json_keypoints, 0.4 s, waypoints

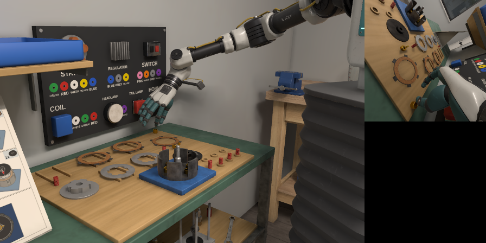R 362 -617 67, 25 -19 -95, 68 73 3, 61, tips 20 27 125, 21 66 125, 4 139 114, -16 134 108, -35 118 91. Base. Camera 717 518 405, -36 -89 -27, -93 37 1
{"arm": {"points": [332.4, -593.8, 181.0, 334.7, -646.1, 65.7, 390.1, -587.2, 68.5], "thumb": [19.7, 26.6, 125.1], "index": [21.0, 66.2, 125.3], "middle": [3.7, 138.8, 114.2], "ring": [-16.0, 133.5, 108.2], "little": [-34.5, 118.3, 91.2]}, "base": [0.0, 0.0, 0.000]}

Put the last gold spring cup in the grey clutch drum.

{"arm": {"points": [329.3, -618.4, 166.7, 337.2, -679.4, 56.0, 396.4, -624.7, 59.6], "thumb": [19.7, 26.1, 125.1], "index": [21.0, 65.9, 125.8], "middle": [3.7, 139.0, 114.1], "ring": [-16.0, 133.6, 108.1], "little": [-34.4, 118.3, 91.2]}, "base": [-0.1, 0.2, 0.000]}
